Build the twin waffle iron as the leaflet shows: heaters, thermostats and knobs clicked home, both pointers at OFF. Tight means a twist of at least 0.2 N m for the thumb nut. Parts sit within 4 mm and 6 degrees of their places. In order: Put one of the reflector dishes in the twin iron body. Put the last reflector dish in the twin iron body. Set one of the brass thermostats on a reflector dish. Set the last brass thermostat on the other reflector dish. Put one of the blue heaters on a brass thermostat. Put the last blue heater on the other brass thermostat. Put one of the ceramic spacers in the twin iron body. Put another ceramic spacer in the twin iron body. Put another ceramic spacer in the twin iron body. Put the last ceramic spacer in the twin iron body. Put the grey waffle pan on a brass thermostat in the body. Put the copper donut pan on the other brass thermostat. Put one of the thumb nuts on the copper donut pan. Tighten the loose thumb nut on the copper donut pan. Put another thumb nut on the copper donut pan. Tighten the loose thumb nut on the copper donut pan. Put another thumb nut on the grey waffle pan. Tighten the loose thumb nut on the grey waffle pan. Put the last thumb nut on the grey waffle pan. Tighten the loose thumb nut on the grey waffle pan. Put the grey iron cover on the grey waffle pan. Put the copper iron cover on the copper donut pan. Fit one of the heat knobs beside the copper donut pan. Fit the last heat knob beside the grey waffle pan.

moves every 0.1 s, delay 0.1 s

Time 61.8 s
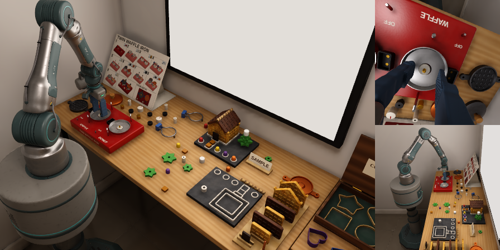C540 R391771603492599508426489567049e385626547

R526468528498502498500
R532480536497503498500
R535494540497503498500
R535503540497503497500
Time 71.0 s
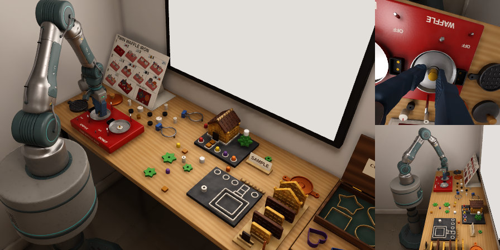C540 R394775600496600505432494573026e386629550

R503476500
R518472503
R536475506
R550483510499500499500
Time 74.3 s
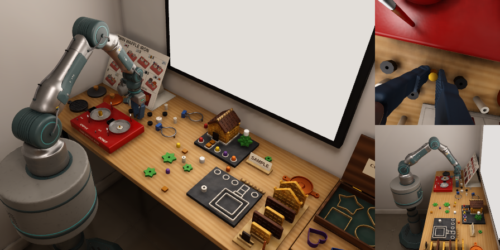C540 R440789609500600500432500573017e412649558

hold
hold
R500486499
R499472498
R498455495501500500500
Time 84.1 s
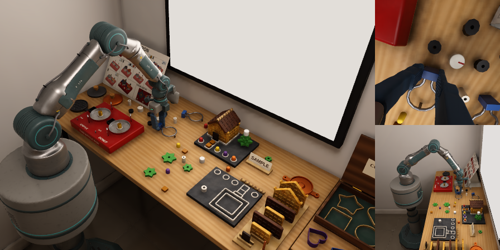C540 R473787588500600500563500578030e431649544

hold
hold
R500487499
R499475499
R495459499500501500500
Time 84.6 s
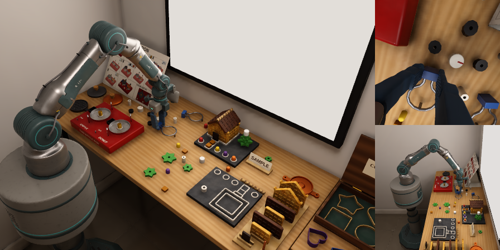C540 R473782588500600500563500578030e429646543

R489452499
R477452499500501500500
R465459499
R455470498500501500500
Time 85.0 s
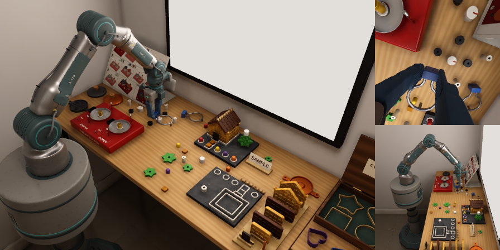C540 R464765588501600501564499577030e420633537

R449479498
R445489498500501500500
R444495498500501500500
R444499497
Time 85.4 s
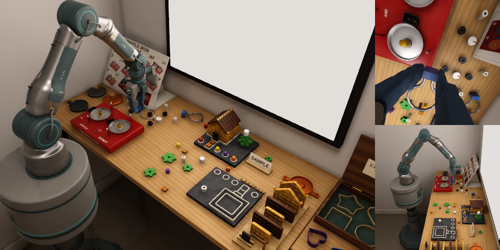C540 R443759587502600501565498576030e407624535

R445502497500501501500
R447505497500501501500
R451509498500501501500
R460514498501501500500
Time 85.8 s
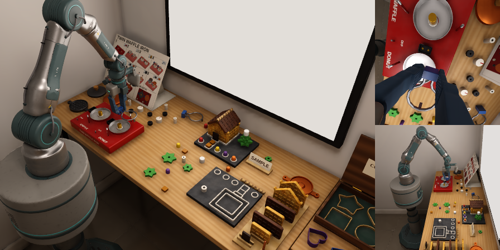C540 R422762587501600501566498575030e397621536

R471518498
R484518497
R494514498
R498507498
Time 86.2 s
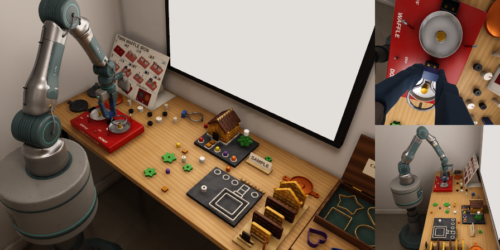C540 R414769587501600501566498575030e395623540

hold
R500498499500500500500
hold
hold
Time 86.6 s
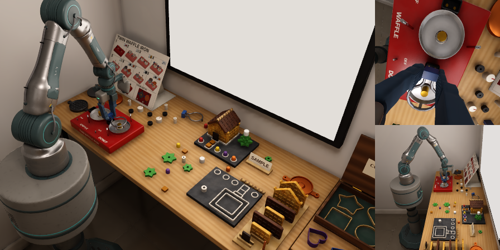C540 R414770587501600501566498575030e395624541

hold
R500501499
R499502499
R499503499
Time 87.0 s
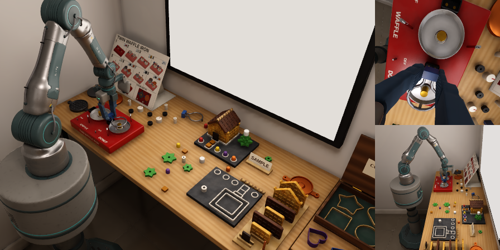C540 R414771587501600501566498575030e395624542

R500503498
R500504498
R500504498
R500504499
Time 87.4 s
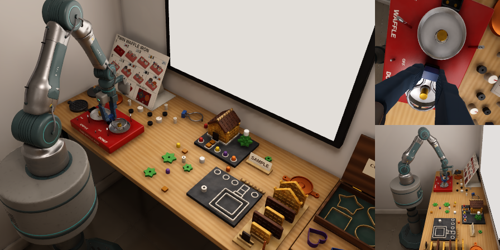C540 R414773587501600501566498575030e395625543

R500503499
hold
hold
R500499499
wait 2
R500502499
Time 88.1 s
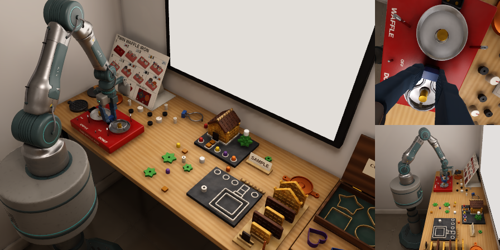C540 R414774587501600501566498575030e396626544

R500506499
R500508499
R500510499
R500513499
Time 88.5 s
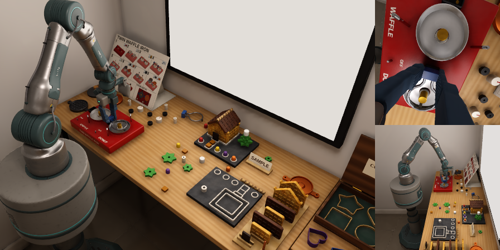C540 R414775587501600501566499575030e396627545

R500516499
hold
hold
R500511499
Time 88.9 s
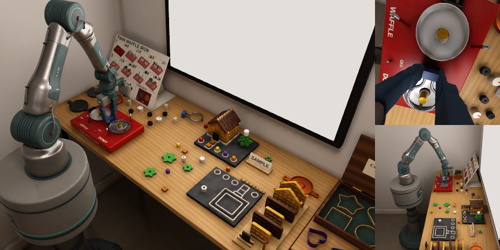C540 R414775587500600501567499575030e397628545

R500507499
R500503499
R500500499
hold
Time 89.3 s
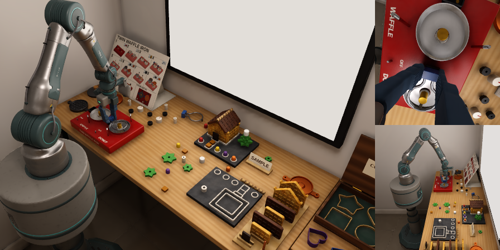C540 R414775587500600501567499575030e396627545

R500499499
hold
hold
R500498499
R500497500
R500496500
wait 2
R500496499500499499510
R500496499500499499508
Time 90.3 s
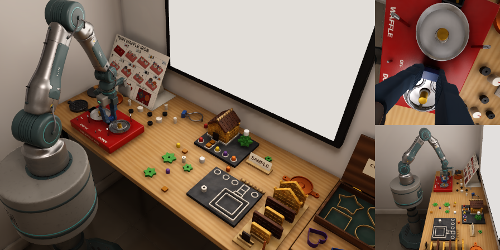C540 R414775587500600501567499575030e396627545

hold
hold
hold
hold
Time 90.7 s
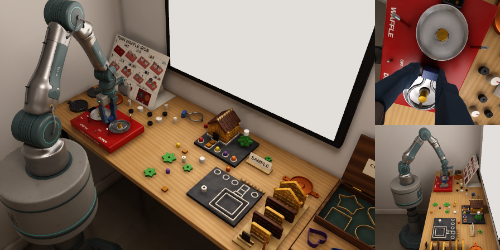C540 R414774587501600501566499575039e396627544

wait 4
R499500498
hold
hold
hold
R500499499
R501496500
R502485500501499500500
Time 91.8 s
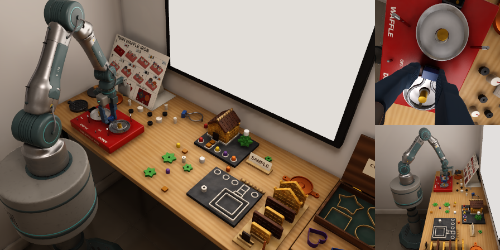C540 R414774587501600500566499575039e396627544

R505474501501495500500
R520470503500481500500
R538474508500465501500
R550484511500455501500
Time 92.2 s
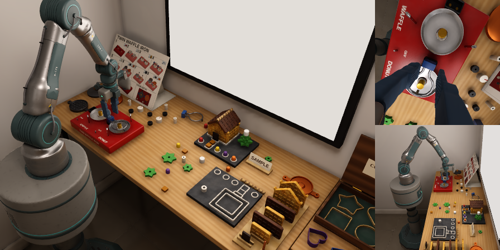C540 R421764589501600501545498589039e397623538

R551493511500451501500
R548498510500450500500
R545499509500450500500
R543499508500450499500
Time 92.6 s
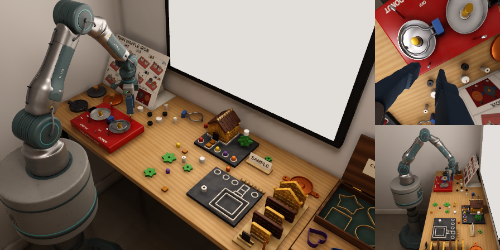C540 R441763593499600501479499598039e408627539

R542499508501450499500
R541499508501450500500
R540499508500450500500
R540499508500450500500
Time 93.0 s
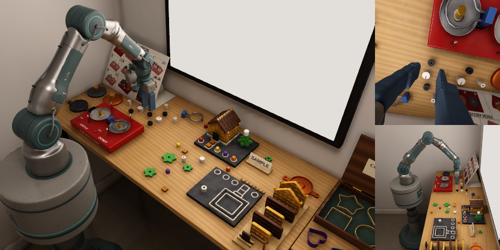C540 R458763597499600500421499561039e416634541

R540499509501450499500
R541499509501450500500
R541499508500450499500
R543499509500450499500
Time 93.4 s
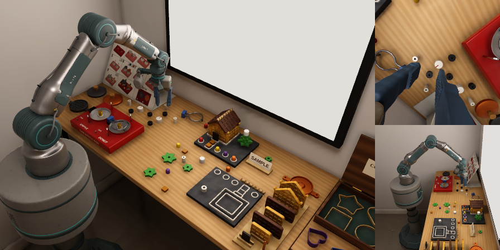C540 R475763601499600500400499496039e425642543

R543500509501450499500
R544506509501451500500
R543514509501452500500
R535523507501458499500
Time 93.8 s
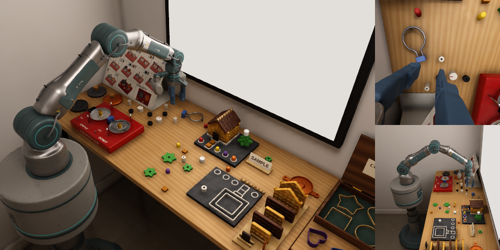C540 R493765605499600500425499434039e434655546

R524529505501465499500
R512527502501475499500
R504521501500483499500
R500510499500492499500
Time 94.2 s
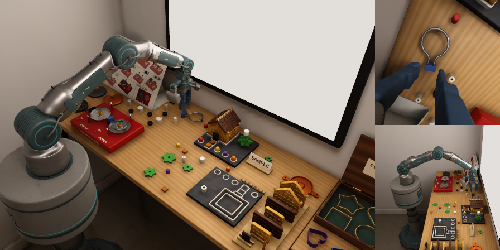C540 R500776606499600500456500410039e439666548

R499503499500497499500
hold
hold
hold
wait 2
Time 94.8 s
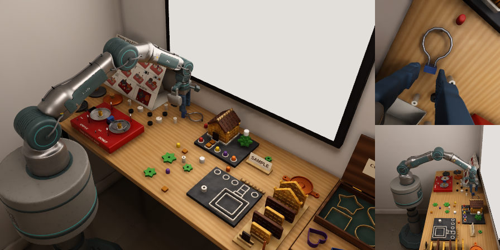C540 R500777606500600500458500409039e439667549

R498498500
hold
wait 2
R499504500
R498510500501499501500
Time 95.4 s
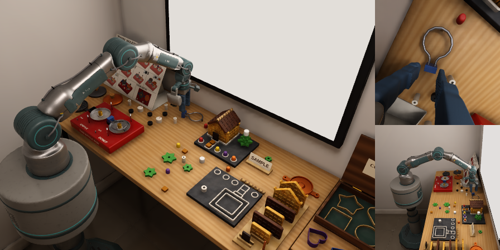C540 R500777606500600500458500409039e439667549

R498516500
R499518499
R499517499
R499512499
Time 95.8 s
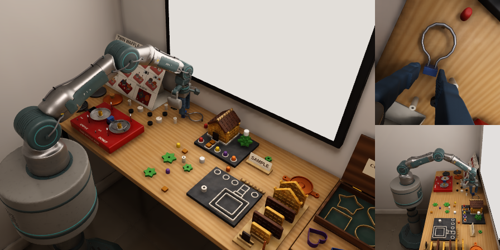C540 R499784607499600500459500409039e441671550

R499506499
R499501499
hold
R499498499500500499479
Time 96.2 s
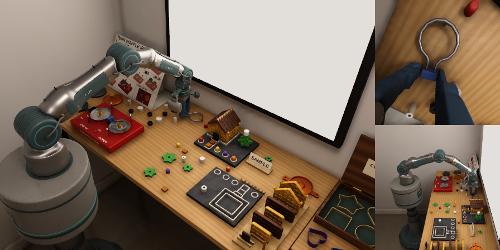C540 R499787607499600500459500409039e441672550

hold
R499499499500500500500
R499499499
hold
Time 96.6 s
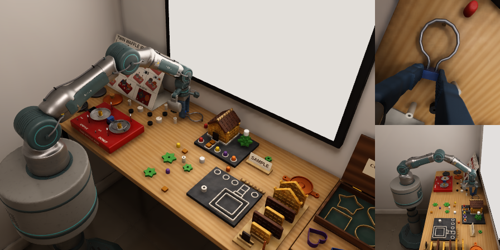C540 R499787607500600500459500409031e441672550

hold
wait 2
R499487499
R499474499
R497456500500501500500
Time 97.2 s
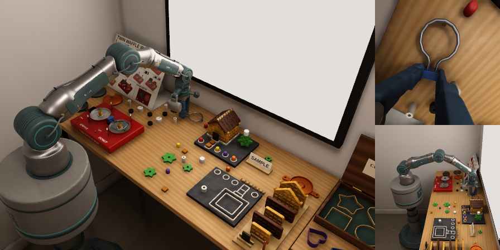C540 R499784607500600500459500409030e440669549

R491449499500502500500
R480447499500503500500
R467455498500503500500
R454469499499503500500
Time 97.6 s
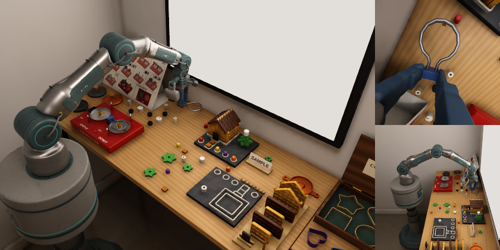C540 R494765607500600501456501410030e433654546

R446483499499503501500
R442494499499504501500
R442497498500504501500
R441498498500504500500
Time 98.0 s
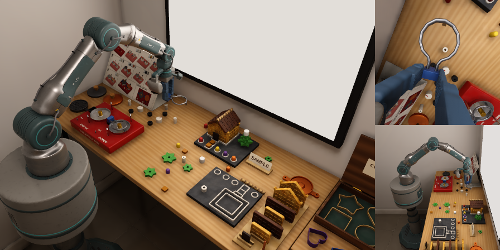C540 R473759607500600500451500413030e421641545

R441498498500504501500
R442498498499505501500
R443498498499505501500
R442499498500504500500
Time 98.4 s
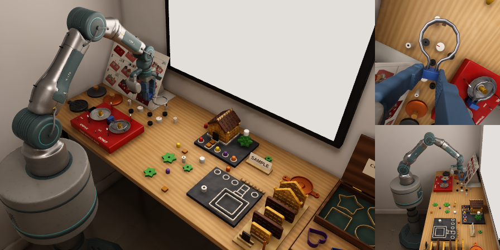C540 R449759607500600500446500416030e409633545

R442499498500504501500
R442498497500504501500
R442498497500505501500
R442498498500504501500
